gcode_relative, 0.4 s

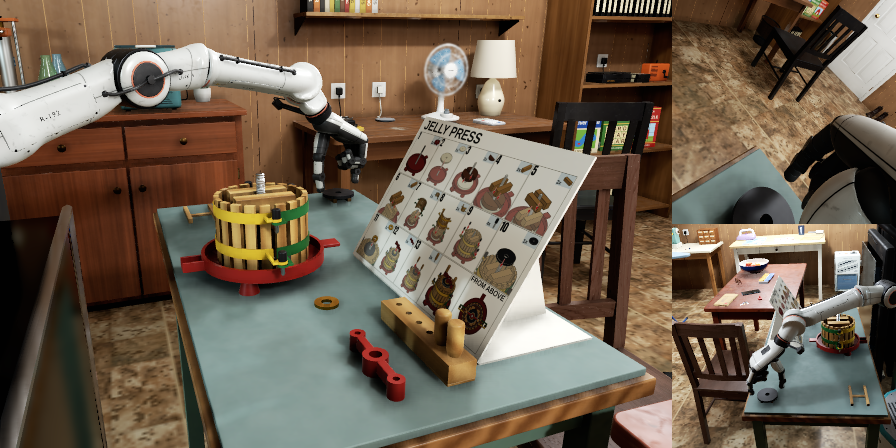R 893 312 64, 2 0 -100, 96 26 2, 68, tips 21 5 177, 21 127 178, 9 62 105, -14 57 94, -30 55 84. Base. Camera 225 -959 414, 44 84 -31, 89 -46 0

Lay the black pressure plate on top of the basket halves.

G91 G1 X0.0 Y0.6 Z-25.2
